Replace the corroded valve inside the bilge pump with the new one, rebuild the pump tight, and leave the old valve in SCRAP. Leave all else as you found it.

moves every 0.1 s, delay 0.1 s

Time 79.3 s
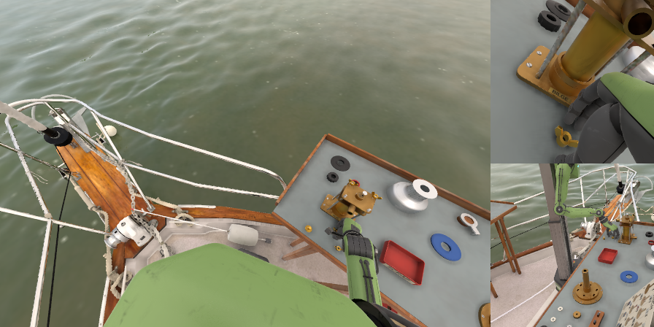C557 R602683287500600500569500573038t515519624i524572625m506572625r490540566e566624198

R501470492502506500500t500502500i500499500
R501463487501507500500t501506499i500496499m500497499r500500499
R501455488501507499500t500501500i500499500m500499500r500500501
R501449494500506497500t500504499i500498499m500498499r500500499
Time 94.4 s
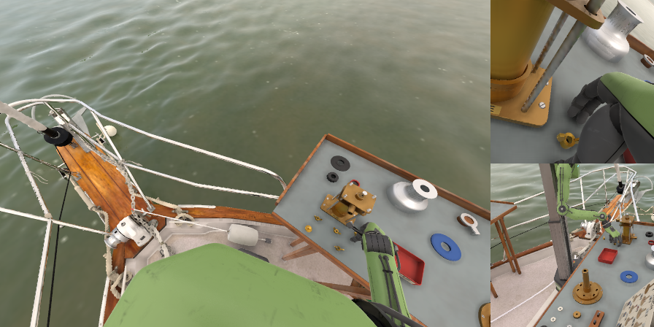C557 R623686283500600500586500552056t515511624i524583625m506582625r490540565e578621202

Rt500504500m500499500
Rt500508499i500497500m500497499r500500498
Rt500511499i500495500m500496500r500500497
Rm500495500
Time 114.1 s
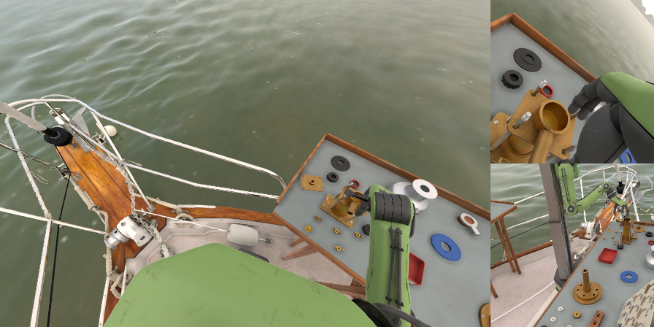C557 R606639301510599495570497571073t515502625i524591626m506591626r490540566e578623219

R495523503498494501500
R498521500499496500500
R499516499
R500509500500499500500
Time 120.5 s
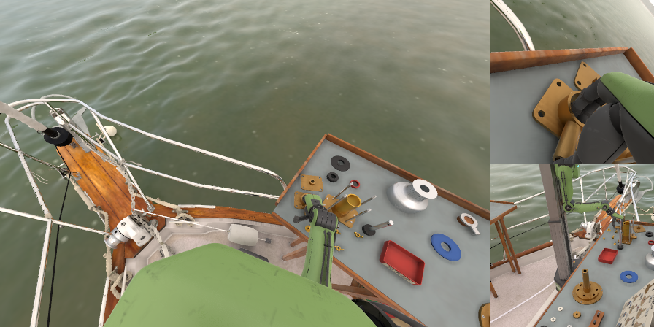C557 R572683310512599498519500598051t515512625i523578626m506578625r490542556e540631218

Rt500489499i501513499m500513500r500499505
R500499500500500500500t500492500i501510500r500498506
Rt500496500m500506500r500499506
Rr500499505
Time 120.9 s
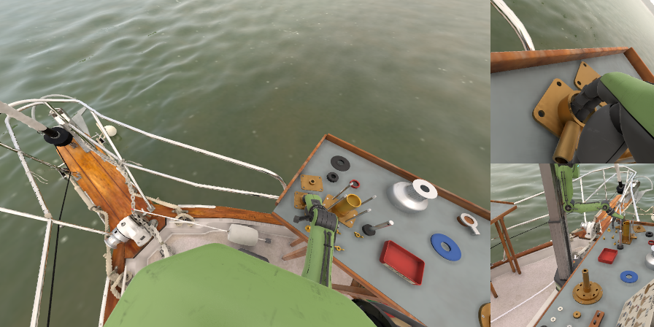C557 R572683310512599498519500598073t515502624i523590625m507590625r490540561e540631218

Rr500500504
hold
hold
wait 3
R500496500
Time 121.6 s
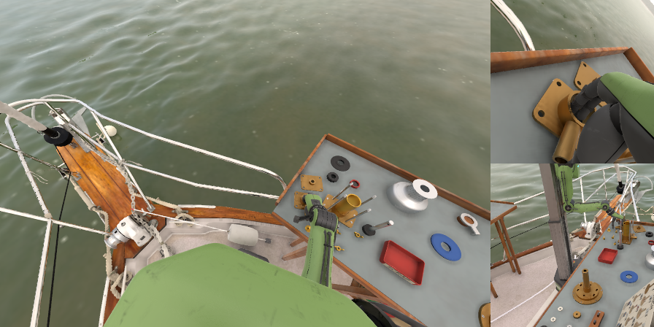C557 R572683310512599498519500598073t515502624i524591626m507590625r490540566e540631218

R500488500
R501479500500501500500
R503471500500503501500
R508463501501505502500
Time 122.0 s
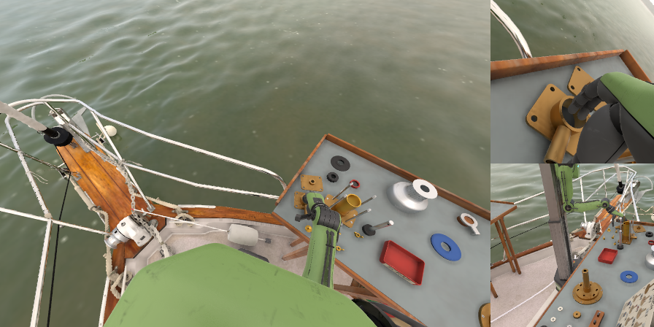C557 R573677310512599498520500598073t515502624i524591626m507590625r490540566e540631218

R513456501501507501500
R518453500501508500500
R520453499502508500500
R522454499502509499500
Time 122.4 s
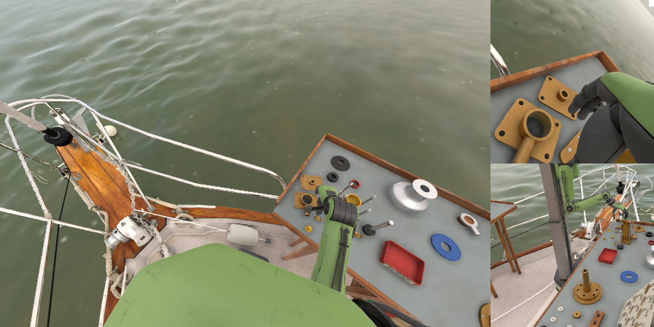C557 R578658310510599499530498595073t515502624i524591626m507591625r490540566e546631220

R524455498502510498500
R526459498502511498500
R527467497502511498500
R530479496501511498500
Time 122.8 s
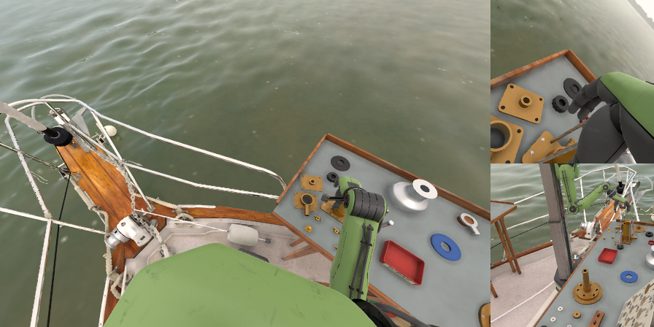C557 R589640310512599501544494590073t515503624i524591626m507591625r490540566e559630224

R533492496499512498500
R535504497498512499500
R535514500497511500500
R531523503497509501500
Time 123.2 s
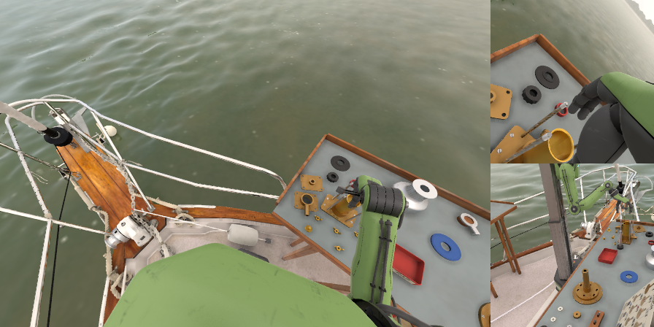C557 R603638308514599497558494581073t515503624i524591626m507591625r490540566e571626225

R524531508498507503500
R515532508498504503500
R506529504499501502500
R501524501500498501500
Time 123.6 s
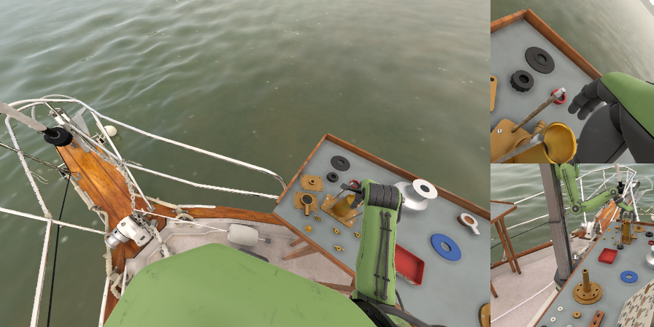C557 R611651311509599492565500576073t515503624i524591626m507591625r490540566e575625227

R500518499500498500500
R500511499
hold
hold
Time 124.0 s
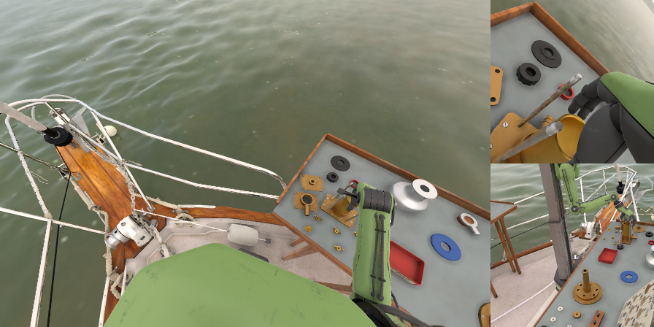C557 R611657311509599492564500577073t515503624i524591626m507591625r490540566e573625226

hold
hold
R500500500t500505500i500496500m500495500
hold
Rt500505500i500496500m500495500
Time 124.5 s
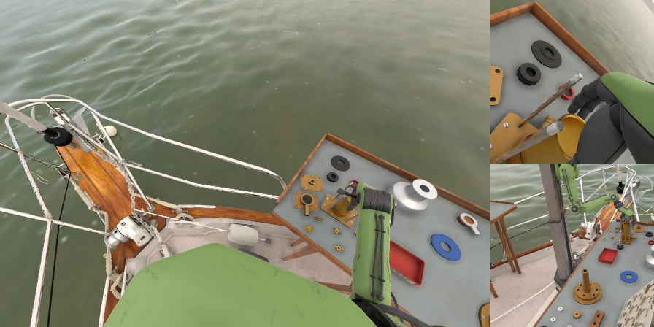C557 R611657311509599492564500577069t515505624i524589626m506588625r490540566e573625226

Rt500505500i500496500m500495500
Rt500505500i500496500m500495500
Ri500496500m500495500
Rt500504500i500496500m500495500
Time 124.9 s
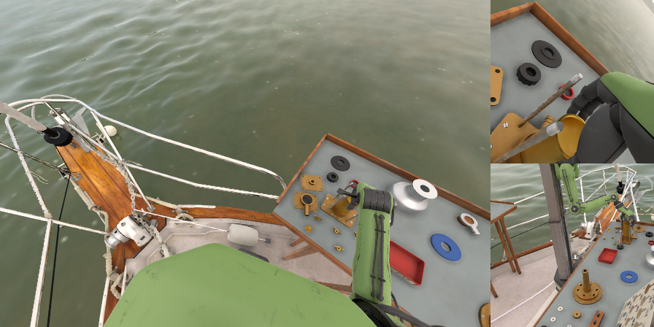C557 R611657311509599492564500577057t515510624i524584626m506582625r490540566e573625226

Rt500504500i500495500m500495500
Rt500499500i500495500m500495500
Rt500499500i500495500m500501500
Rt500501500i500499500m500499500
Rt501510499i500497499m500496499r500500499
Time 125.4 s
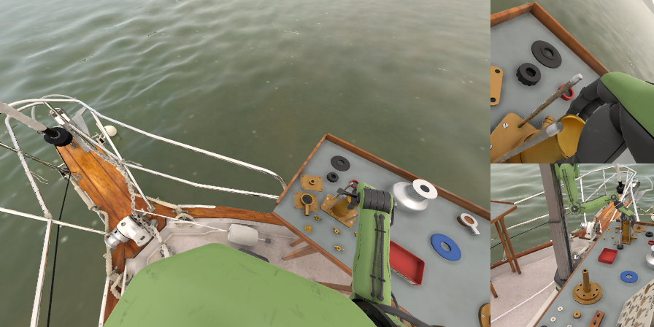C557 R611657311509599492564500577053t515511624i524578626m506579626r490540566e573625226

Rt501520498i499493499m500491498r500500497
Rt502525496i499489498m499488497
R499497500t501523496r500500497
R500491500t501524496i499487498m500487497r500500497
R500482501500502500500
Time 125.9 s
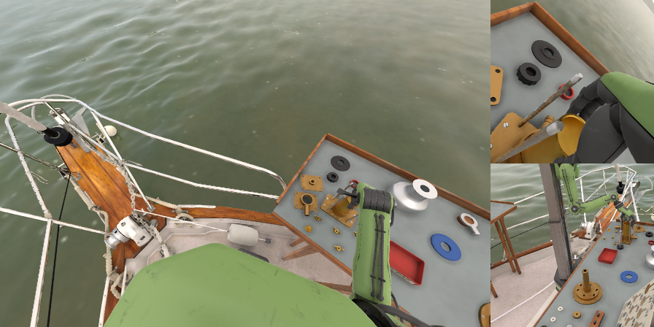C557 R611657311509599492564500577049t515514624i524578625m506578625r490540563e573626226

R500473501501503500500m500487497r500500497
R497470498500503500500
R492474492500502500500r500501497
R487482485
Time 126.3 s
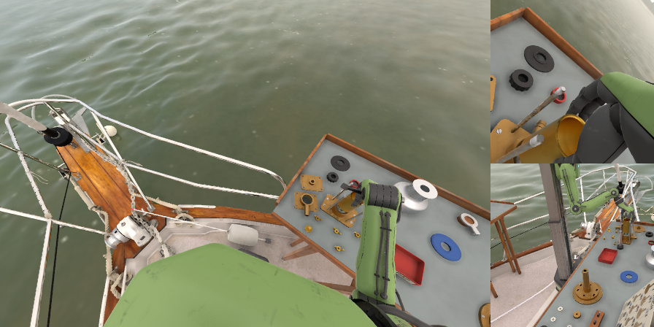C557 R611649310509599492567500575049t515514625i524578625m506578625r490540559e575625228

R481489477500499500500
R477493471r499501498
R477495470
R483500468501501500500
